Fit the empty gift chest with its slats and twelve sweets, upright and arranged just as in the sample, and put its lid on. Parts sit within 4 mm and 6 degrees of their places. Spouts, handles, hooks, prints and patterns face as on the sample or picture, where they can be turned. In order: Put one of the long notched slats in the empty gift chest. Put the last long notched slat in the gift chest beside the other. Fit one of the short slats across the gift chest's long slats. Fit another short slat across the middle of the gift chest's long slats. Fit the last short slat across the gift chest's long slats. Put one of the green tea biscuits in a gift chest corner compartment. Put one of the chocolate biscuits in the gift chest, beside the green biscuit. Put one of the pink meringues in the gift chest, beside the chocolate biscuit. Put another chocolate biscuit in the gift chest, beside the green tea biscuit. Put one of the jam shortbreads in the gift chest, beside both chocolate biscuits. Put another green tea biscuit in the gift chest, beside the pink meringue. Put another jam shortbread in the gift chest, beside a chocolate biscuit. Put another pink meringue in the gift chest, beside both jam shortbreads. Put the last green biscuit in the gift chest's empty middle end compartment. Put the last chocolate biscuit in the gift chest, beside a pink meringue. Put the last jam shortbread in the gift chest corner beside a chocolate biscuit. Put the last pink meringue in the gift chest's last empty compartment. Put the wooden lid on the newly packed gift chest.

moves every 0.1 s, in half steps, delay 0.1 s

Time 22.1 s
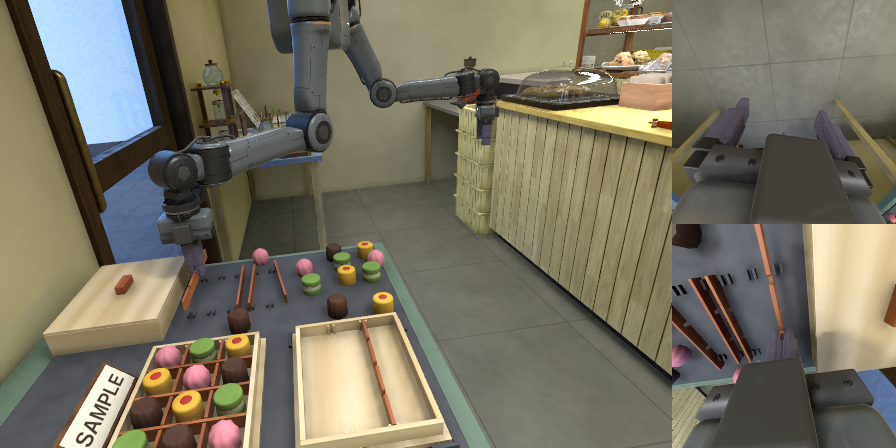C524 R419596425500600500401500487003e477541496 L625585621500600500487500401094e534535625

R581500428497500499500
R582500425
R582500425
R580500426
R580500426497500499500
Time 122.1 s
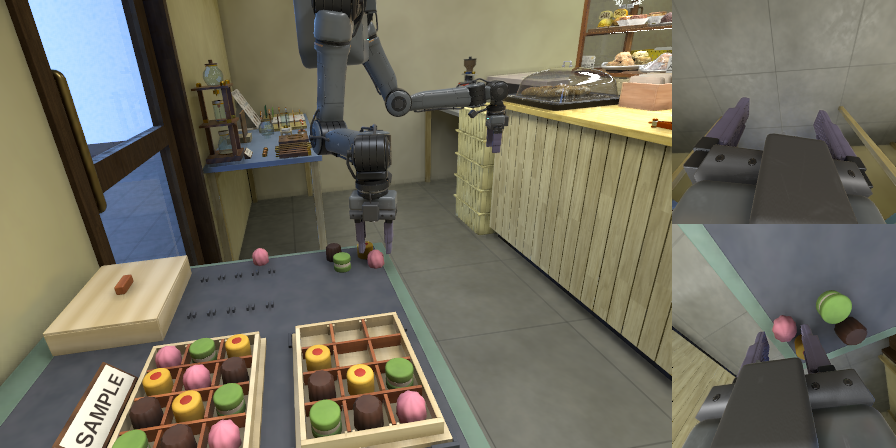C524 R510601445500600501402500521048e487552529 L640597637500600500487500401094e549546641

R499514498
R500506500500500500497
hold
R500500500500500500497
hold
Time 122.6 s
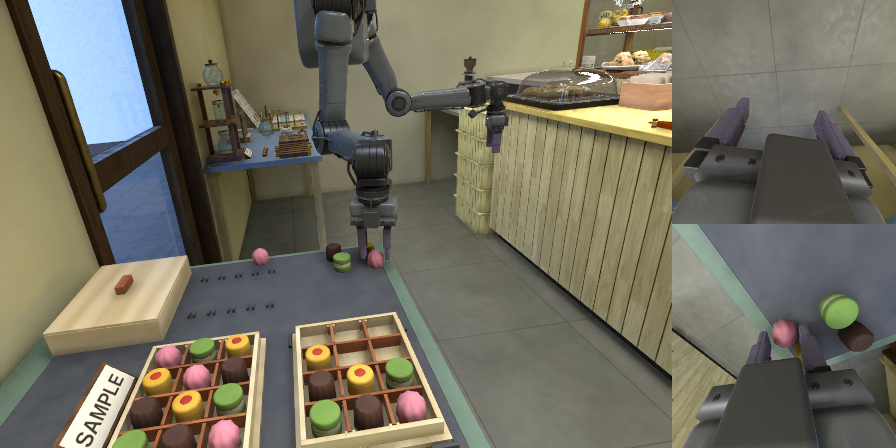C524 R510604445500600500402500521039e489552530 L640597637500600500487500401094e549546641

R500500500500500500497
R500500500
R500500500500500500497
hold
R500500500500500500497
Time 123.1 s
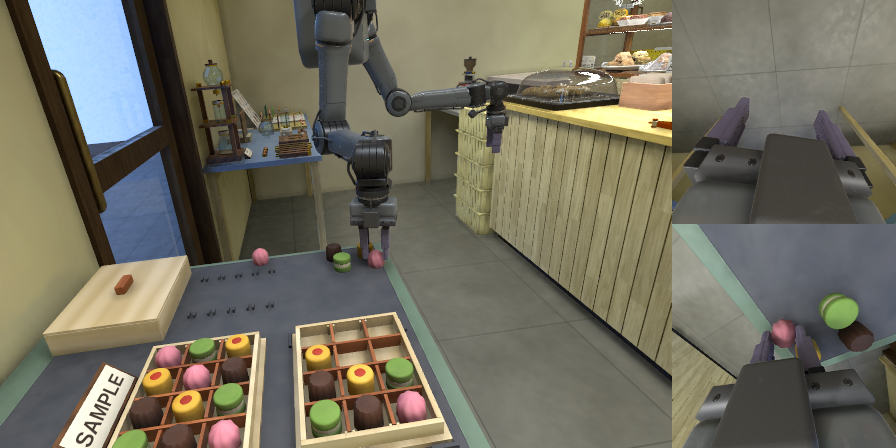C524 R510604445500600500402500521033e489552530 L640597637500600500487500401094e549546641

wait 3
Re507500505
Re513500511
R500500500e517500513
R500496500e515500510
R500476500e505500504
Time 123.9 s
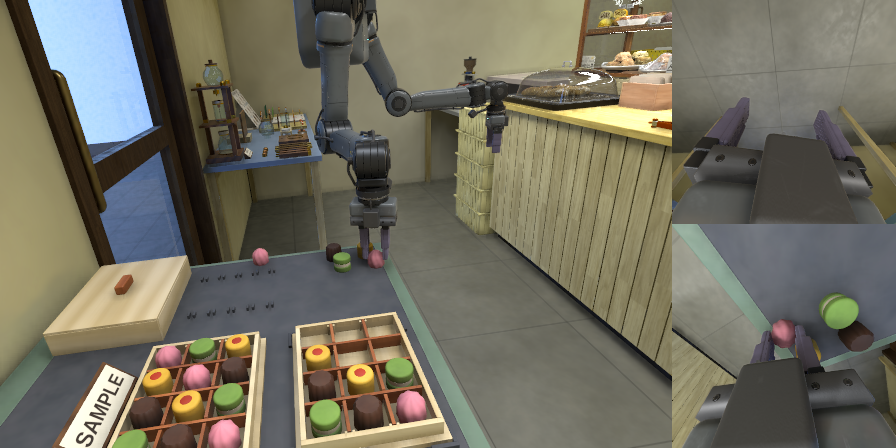C524 R510604445500600501402500521032e491552532 L640597637500600500487500401094e549546641

R501454497
R496438481500504500500
R493432460500508500500
R486452427500512500500e511506427
R481482403500514500500e523504408
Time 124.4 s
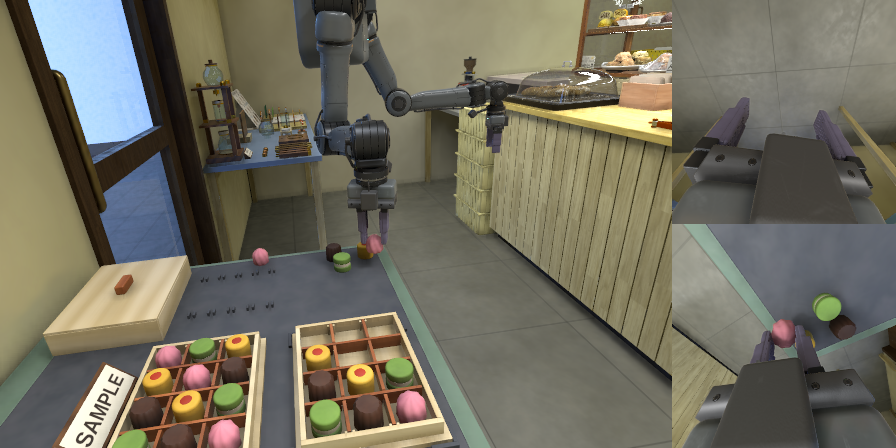C524 R510592441500600500403500524032e490553527 L640597637500600500487500401094e549546641

R482498393500516500500
R479500392500518500500
R478500390500518500500
R478500390498518501500
R481500391498516501500
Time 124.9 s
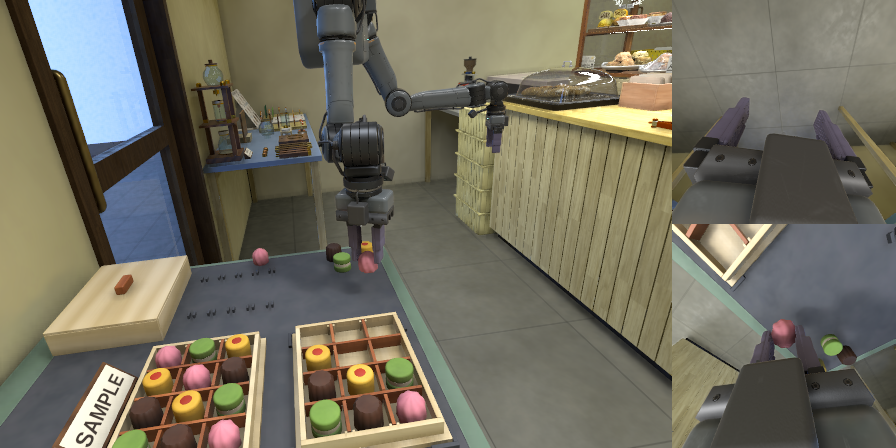C524 R504590412500600501408500539032e496551500 L640597637500600500487500401094e549546641

R479500392498516501500
R478500390498518501500
R479500392498518501500
R481500398498516501500
R485502410498514501500
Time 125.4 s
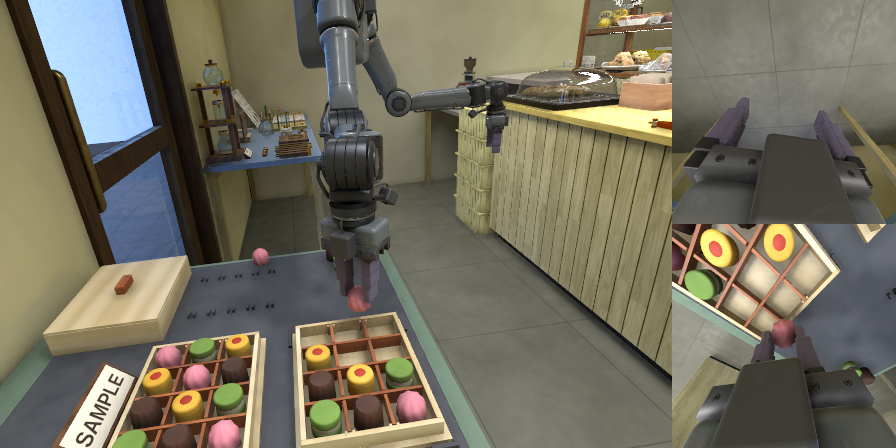C524 R499590383500600501415499553032e499538472 L640597637500600500487500401094e549546641

R488510431497510499500
R490518455497508499500
R495516480
R499506494
hold
